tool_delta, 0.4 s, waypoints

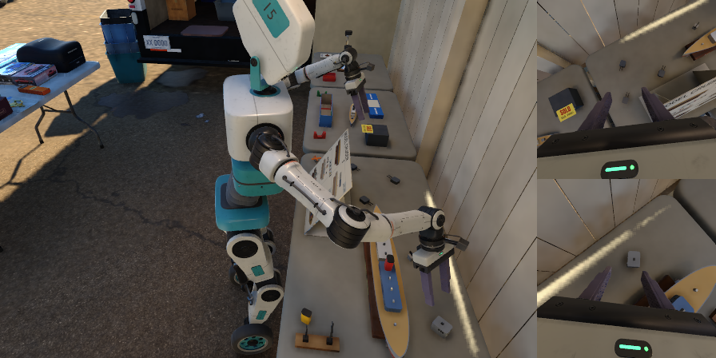R 513 914 616, 23 91 -34, -83 -1 -56, 70. L 422 698 1386, 36 91 -20, -47 0 -88, 70. Base. Camera 1016, 0 61 79, 100 0 0

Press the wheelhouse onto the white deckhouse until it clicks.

R513517548505501489500 L500500500500500500500 B500500500
